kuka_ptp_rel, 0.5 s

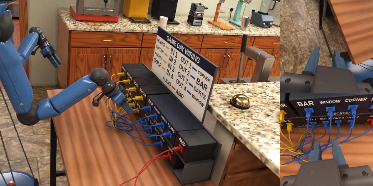R joints 8 10 119 9 -88 -13, 593 -252 984, 66 6 -75, 13 -99 3, 28. L joints 58 2 117 40 -110 -69, 381 443 913, 54 -29 -79, -47 -88 0, 34. Torso joints 667. Base. Camera 124 -1350 1662, 38 81 -44, 92 -36 14

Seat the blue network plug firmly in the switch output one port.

R: PTP_REL {A1 -9.91, A2 6.54, A3 -15.66, A4 -9.01, A5 9.82, A6 14.16}
L: PTP_REL {A1 0.01, A2 -0.08, A3 0.18, A4 0.02, A5 -0.05, A6 0.03}
